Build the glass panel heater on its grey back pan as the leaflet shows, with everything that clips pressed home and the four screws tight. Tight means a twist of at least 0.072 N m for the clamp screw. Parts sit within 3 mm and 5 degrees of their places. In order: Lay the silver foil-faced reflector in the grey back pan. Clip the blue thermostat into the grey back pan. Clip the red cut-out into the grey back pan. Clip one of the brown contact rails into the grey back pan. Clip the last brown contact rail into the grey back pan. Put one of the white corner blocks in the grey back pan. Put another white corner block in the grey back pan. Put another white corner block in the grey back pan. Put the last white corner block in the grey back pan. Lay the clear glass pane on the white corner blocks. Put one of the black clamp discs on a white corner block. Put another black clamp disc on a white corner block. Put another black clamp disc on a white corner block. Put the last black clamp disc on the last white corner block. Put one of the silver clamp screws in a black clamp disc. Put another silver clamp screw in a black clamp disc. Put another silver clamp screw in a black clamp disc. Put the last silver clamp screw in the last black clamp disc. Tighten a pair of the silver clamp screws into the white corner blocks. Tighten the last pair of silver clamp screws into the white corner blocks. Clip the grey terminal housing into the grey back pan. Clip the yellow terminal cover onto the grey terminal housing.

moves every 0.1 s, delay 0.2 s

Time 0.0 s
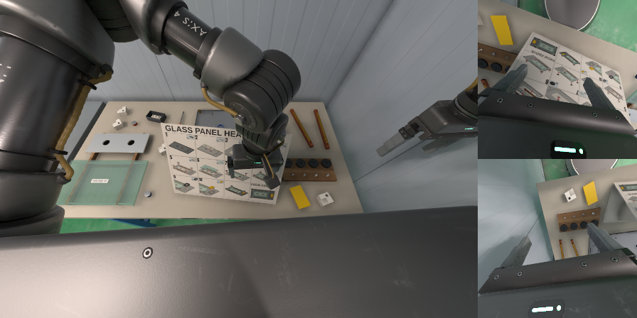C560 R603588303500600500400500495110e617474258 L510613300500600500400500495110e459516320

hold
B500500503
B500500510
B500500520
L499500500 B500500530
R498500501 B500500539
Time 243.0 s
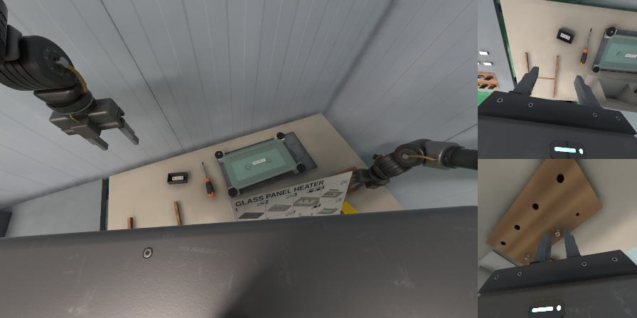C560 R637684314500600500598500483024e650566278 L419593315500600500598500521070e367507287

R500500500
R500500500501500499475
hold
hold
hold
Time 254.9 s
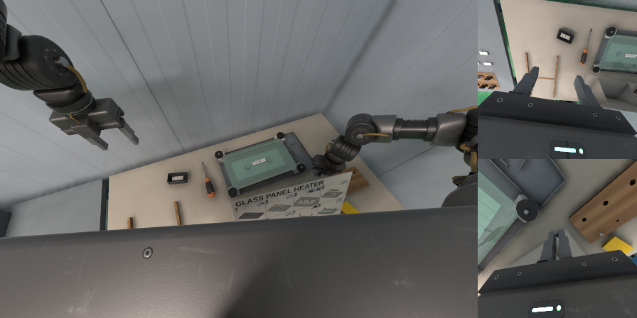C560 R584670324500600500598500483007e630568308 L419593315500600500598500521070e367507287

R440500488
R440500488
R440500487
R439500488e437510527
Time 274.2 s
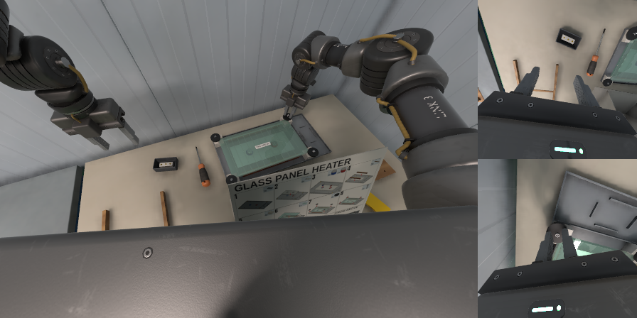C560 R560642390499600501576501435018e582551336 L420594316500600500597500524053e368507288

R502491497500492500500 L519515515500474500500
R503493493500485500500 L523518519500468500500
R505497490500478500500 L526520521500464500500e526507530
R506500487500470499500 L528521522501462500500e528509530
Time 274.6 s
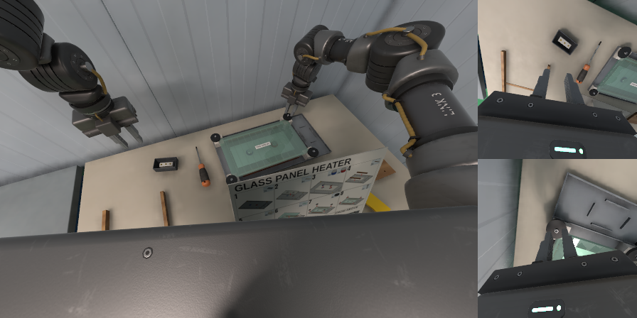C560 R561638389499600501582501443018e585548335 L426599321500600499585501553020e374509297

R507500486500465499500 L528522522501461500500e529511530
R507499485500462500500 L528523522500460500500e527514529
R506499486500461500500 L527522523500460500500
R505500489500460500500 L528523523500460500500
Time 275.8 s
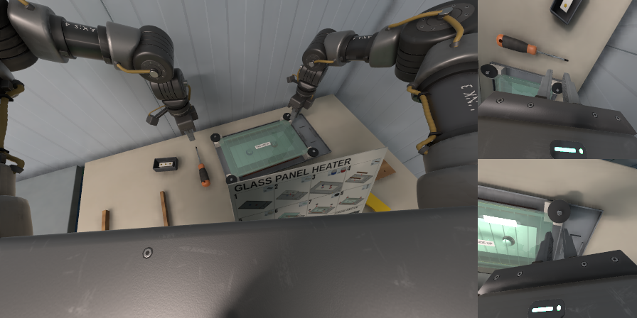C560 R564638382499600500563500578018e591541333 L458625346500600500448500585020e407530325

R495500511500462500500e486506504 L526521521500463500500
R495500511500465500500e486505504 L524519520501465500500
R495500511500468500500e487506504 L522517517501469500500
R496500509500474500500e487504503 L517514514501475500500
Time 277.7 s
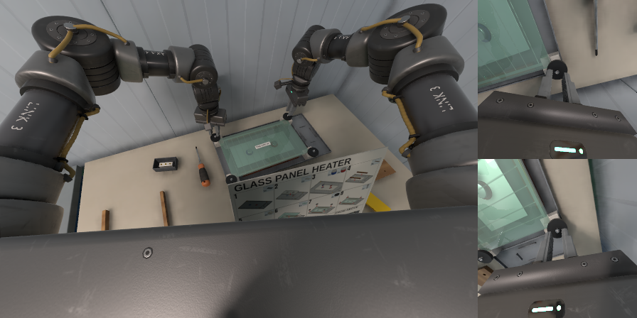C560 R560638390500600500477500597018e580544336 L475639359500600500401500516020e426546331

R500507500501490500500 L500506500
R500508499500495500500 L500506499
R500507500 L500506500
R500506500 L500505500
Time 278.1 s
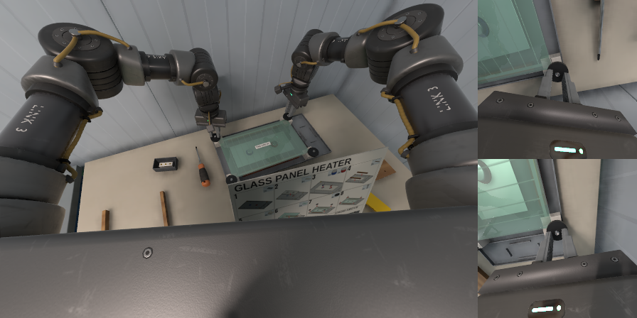C560 R560641390500600500461500592018e579544336 L475641359501600500401501512020e427547331

R500504500
hold
hold
R500500500500500500481 L500500499500500500480
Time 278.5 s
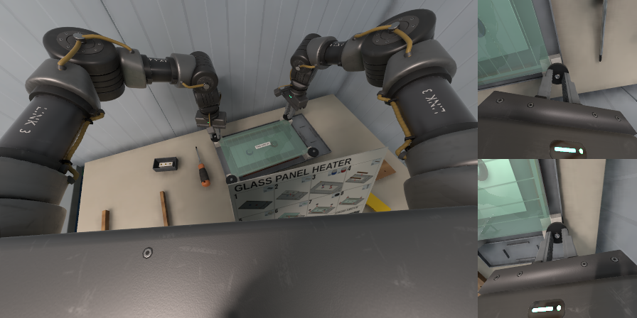C560 R560643390500600500460500592018e579546336 L475643359501600500401501512020e427548331

hold
hold
hold
hold
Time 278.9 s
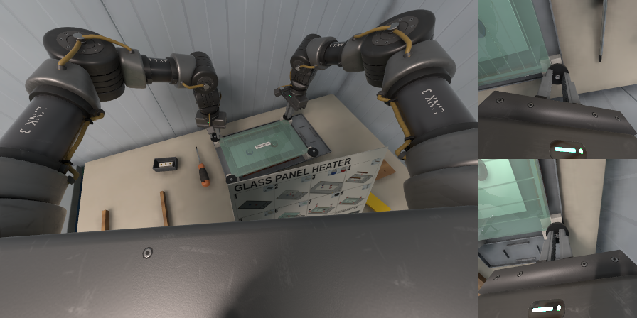C560 R560643390500600500460500592008e579546336 L475643359501600500401501512010e427548331

hold
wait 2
R500500500500521500500 L500500500500521500500
R500500500500543500500 L500500500500543500500e505488500
R500500500500557500500 L500500500500557500500
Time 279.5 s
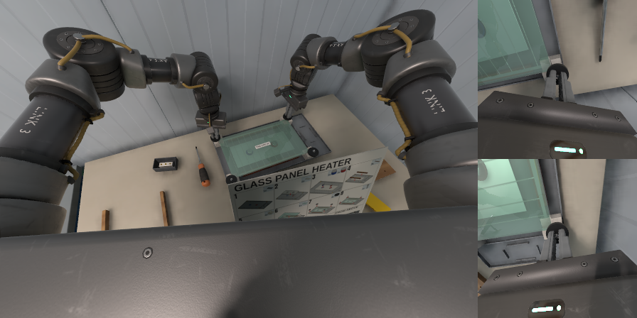C560 R560643390500600500467500594008e579546336 L475643359501600500402501519007e427548331

R500500500500559500500 L500500500500559500500
R500500500500559500500 L500500500500559500500
R500500500500559500500 L500500500500559500500e510483499
R500500500500558500500 L500500500500558500500
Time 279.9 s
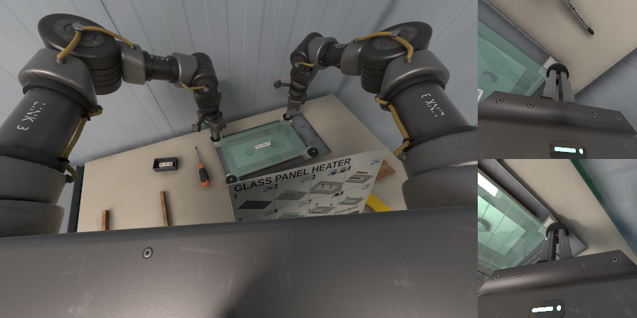C560 R560643390500600500541500591008e580551336 L475643359500600499442501581007e429543331

R500500500500559500500 L500500500500558500500e506489499
R500500500500558500500e499505500 L500500500500558500500e503496499
R500500500500558500500e500500500 L500500500500559500500e501500500
R500500500500559500500e499498500 L500500500500559500500e501501500
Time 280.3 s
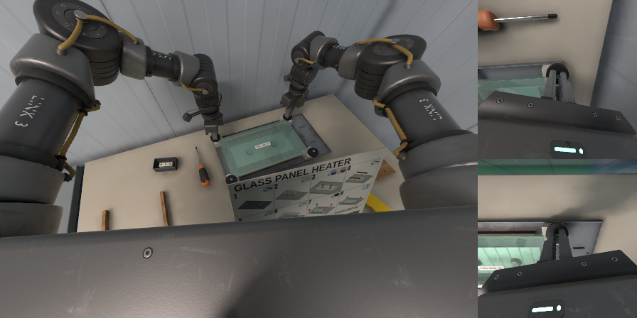C560 R560643390500600500593500537008e581554336 L475643359500600499514501599007e432539330

R500500500500559500500 L500500500500559500500e501500500
R500500500500560500500e500501500 L500500500501559500500e500499500
R500500500500559500500e500499500 L500500500501559500500e500499500
R500500500500559500500e500498500 L500500500500559500500e499500500
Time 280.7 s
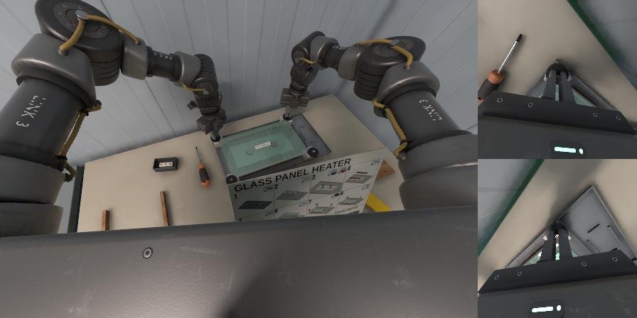C560 R560643390500600500592500462008e581555336 L475643359500600500580501560007e433538330

R500500500500559500500e500500500 L500499500500559500500e499500500
R500500500500559500500e500500500 L500499500500559500500e500499500
R500500500500559500500 L500499500500559500500e498500500
R500500500500559500500e500501499 L500499500500558500500
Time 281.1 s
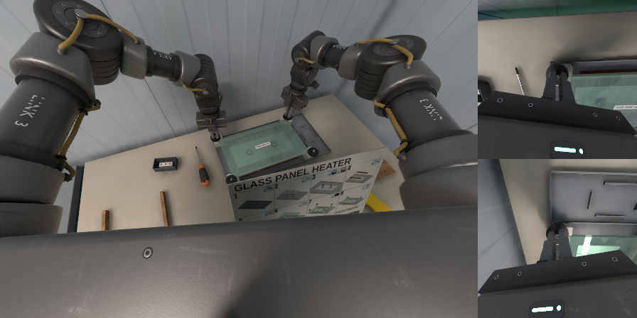C560 R560643390500600500539500408008e581554336 L475643359500600500599500487007e433538330

R500500500500560500500e500499499 L500499500500559500500e499499500
R500500500500559500500 L500499500500559500500e498500500
R500500500500559500500e500500500 L500499500500558500500e498501500
R500500500500559500500e501498500 L500499500500558500500e499501501
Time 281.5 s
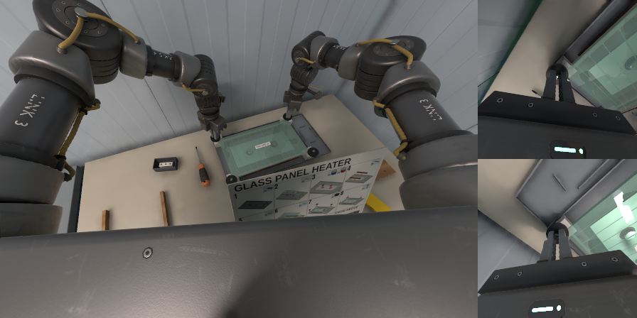C560 R560643390500600500463500407008e581555336 L475643359500600500562500421007e432538330

R500500500500559500500e499497501 L500499500500559500500
R500500500500559500500 L500499500500559500500e499499500
R500500500500556500500e500500500 L500499500501556500500e499500500
R500500500500538500500 L500499500500538500500
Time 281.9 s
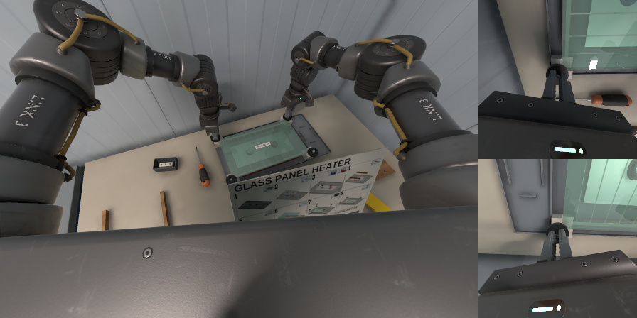C560 R560643390500600500409500459008e581555336 L475643359500600500490500401007e433538330

hold
R500500500500504500500
hold
hold
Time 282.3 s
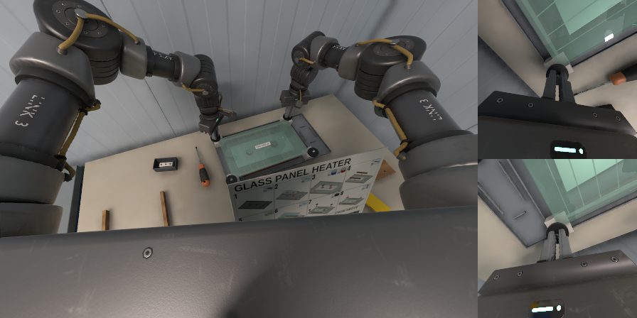C560 R560643390500600500400500491008e581554336 L475643359500600500458500409007e433538330

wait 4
R500500500500499500510 L500498500500499500510
R500500500500494500509 L500498500500495500500
R500500500500475500500 L500498500500475500500
R500500500500454500500 L500499500500454500500
R499500500500440500500 L500501500500440500500
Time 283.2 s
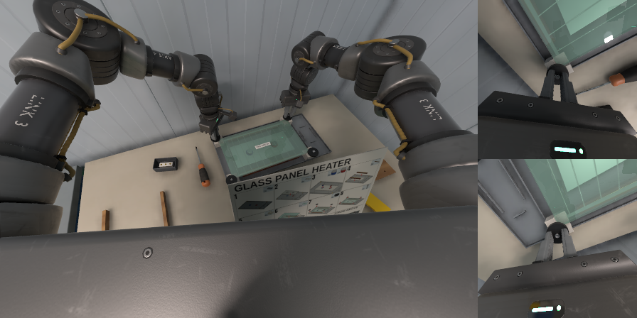C560 R560643390500600500402500480017e581554336 L475643359500600500468500405017e432539330

R499500500500436500500e497486500 L499501500500437500500
R500500500500437500500 L499500500500437500500
R501500499500437500500 L500500500500437500500
R500500499500437500500e500496500 L500500500500437500500
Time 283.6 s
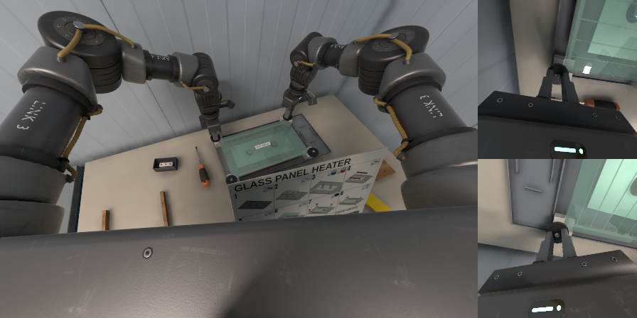C560 R560643390500600500447500415017e580549336 L475643359500600500546500411017e429545331

R500500499500436500500e501501500 L500500500500436500500e495511500
R500500500500437500500e500503500 L500500499500436501500e499506499
R500500500500437500500e500501500 L500500500500437501500e502501500
R500500500500437500500 L501500500500437500500e501500500
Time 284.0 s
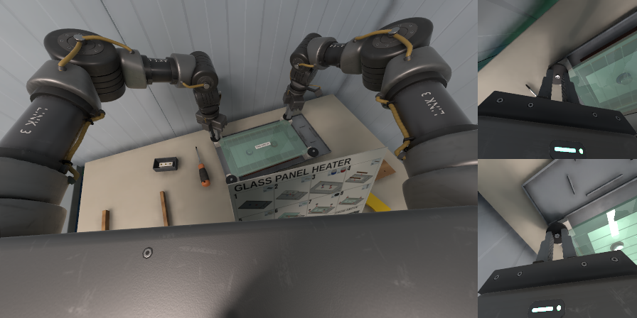C560 R560643390500600500527500404017e580548336 L475643359500600500597500475017e427549331

R500500500500436500500e499499500 L500500500500436500500e502496500
R500500500500436500500e500502500 L500500499500436500500
R500500500500436500500e501503500 L500500499500436500500e500499500
R500500500500436500500e501500500 L500500500500437500500e500501501
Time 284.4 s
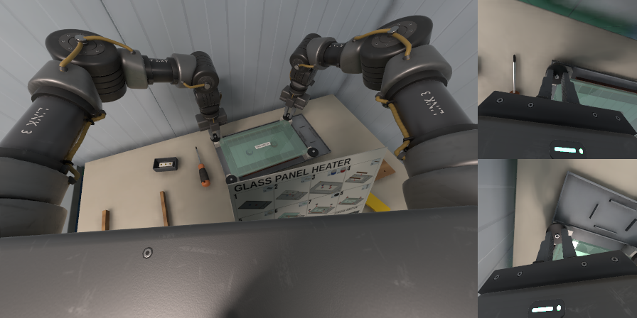C560 R560643390500600500589500455017e579548336 L475643359500600500584500555017e428549331

R500500500500436500500e500500500 L500499500500437500500e500499500
R500500500500436500500e500500500 L500500499500436500500e501500500
R500500500500437500500e500500500 L500500500500437500500e500500500
R500500500500437500500e500500500 L500500500500436500500e500500500
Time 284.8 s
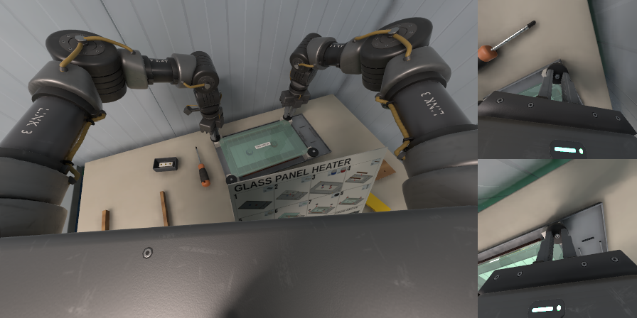C560 R560643390500600500593500536017e580548336 L475643359500600500515500599017e427549331

R500500500500437500500e500500500 L500500500500436500500e499501500
R500500500500436500500e500500500 L500500500500436500500e500499500
R500500499500436500500 L500500500500437500500
R500500499500439500500 L500500500500440500500e499503500
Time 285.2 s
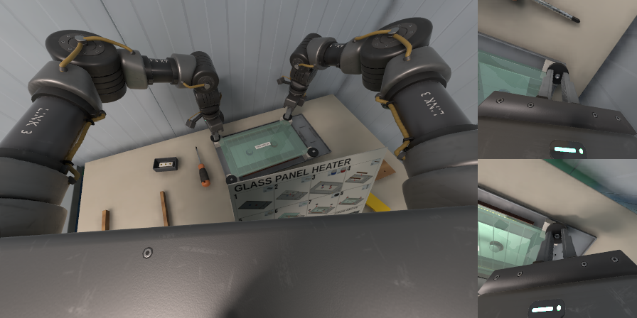C560 R560643390500600500535500594017e580548336 L475643359500600500437500577017e427549331

R500500500500444500500 L500500500500444500500e499502501
R500500500500463500500 L500499500500463500500
R500500500500483500483 L500500499500483500482
R500500500500496500500 L500500500500495500500
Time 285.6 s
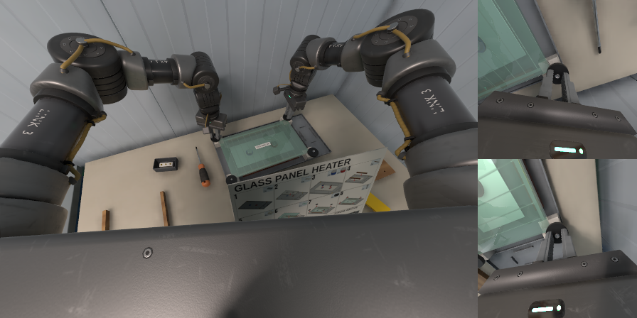C560 R560643390500600500466500594017e579544336 L475643359500600500402500518017e427550331

R500500500500498500500
R500500500500498500500 L500499500500498500500
R500500500500501500500 L500499500500501499500
R500500500500519500500 L500499500500519499500
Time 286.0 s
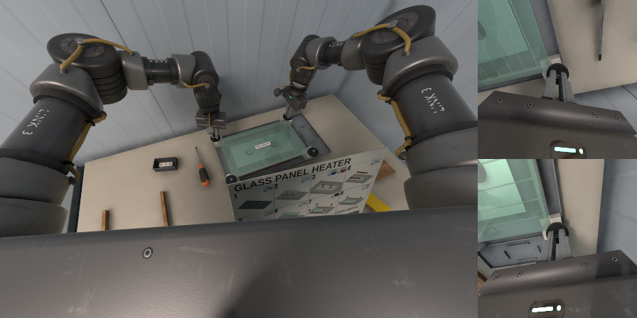C560 R560643390500600500462500592008e578544336 L475643359500600500401500513007e427551331

R500500500500541500500 L500499500500541500500e504489500
R500500500500555500500 L500499500500555500500
R500500500500559500500 L500499500500559500500
R500500500500558500500 L500499500500558500500e507484500
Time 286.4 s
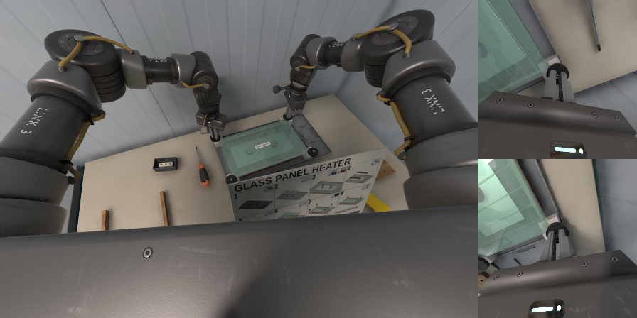C560 R560643390500600500504500600008e579547336 L475643359500600499415501553008e427548331

R500500500500558500500 L500499500500558500500
R500500500500558500500 L500499500500559500500
R500500500500559500500 L500499500500559500500e510485499
R500500500500559500500 L500499500500558500500
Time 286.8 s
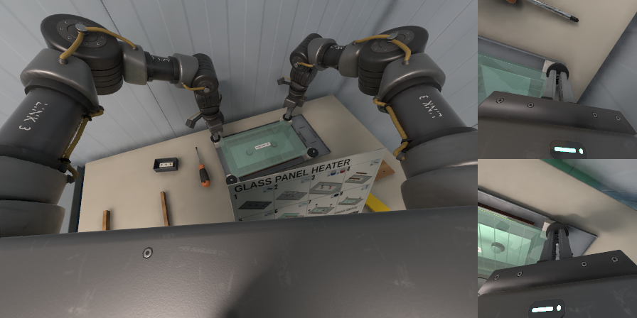C560 R560644390500600500572500569008e580552336 L475644359500600499477501597008e430543331

R500500500500559500500e502507500 L500499500501559500500e505492500
R500500500500559500500e501502500 L500499500501559500500e501497500
R500500500500559500500e501500499 L500499500500559500500
R500500500500559500500 L500499500500559500500e501500500
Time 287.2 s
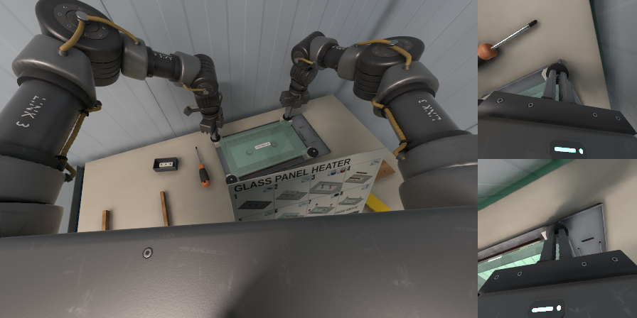C560 R560643390500600500600500499008e580554336 L475643359500600500551501586008e432539330

R500500500500559500500e500500500 L500499500500559500500
R500500500500559500500e500498500 L500499500500559500500e497501500
R500500500500559500500e499497501 L500499500500559500500e498502500
R500500500500559500500 L500499500500559500500
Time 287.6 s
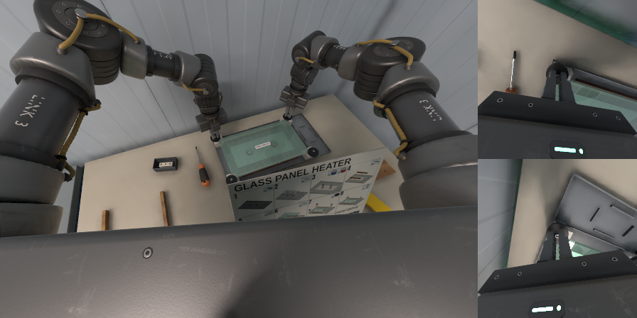C560 R560643390500600500571500430008e581554336 L475643359499600500597501526008e433538330

R500500500500560500500e500500499 L500499500500559500500e499501500
R500500500500559500500e499499501 L500499500500559500500
R500500500500559500500e500498500 L500499500500559500500e498500500
R500500500500559500500e500500500 L500499500500559500500e498500500
